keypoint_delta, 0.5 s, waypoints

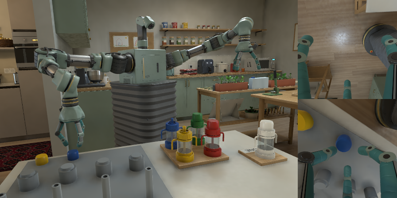R -310 292 755, 1 100 0, 96 -1 27, 50, tips 0 -33 146, 29 17 146, -28 17 147. L 555 36 1176, 0 100 0, -73 0 -68, 142, tips 0 82 147, 71 -41 147, -71 -41 147. Base. Camera 373, -1 17 99, 100 4 0

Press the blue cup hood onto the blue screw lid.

R486505501499500500499500500t500500500i500500500m500500500 L500500500 B500500500
